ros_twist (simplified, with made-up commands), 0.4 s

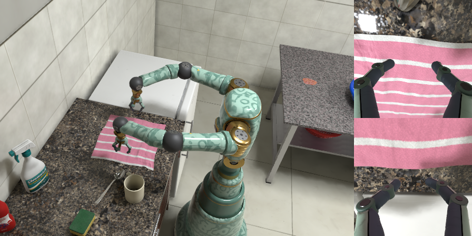R 520 -116 77, 0 1 -100, 100 -2 0, 27, tips 0 -19 97, 0 19 97. L 527 161 78, 0 0 -100, 100 -3 0, 41, tips 0 27 97, 0 -26 96. Camera 244 1112 1272, 4 -71 -70, -99 -13 8

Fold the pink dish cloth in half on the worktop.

right_twist: {linear: {x: -0.012, y: -0.002, z: -0.057}, angular: {x: 0.00, y: 0.00, z: -0.04}}
right_gripper: {position: 0.027}
right_thumb: {thumb_x: 0.000, thumb_y: 0.000, thumb_z: 0.000}
right_index: {index_x: 0.000, index_y: 0.000, index_z: 0.000}
left_twist: {linear: {x: -0.001, y: -0.001, z: -0.056}, angular: {x: 0.00, y: 0.00, z: -0.03}}
left_gripper: {position: 0.031}
left_thumb: {thumb_x: 0.000, thumb_y: -0.013, thumb_z: 0.000}
left_index: {index_x: 0.000, index_y: 0.013, index_z: 0.001}
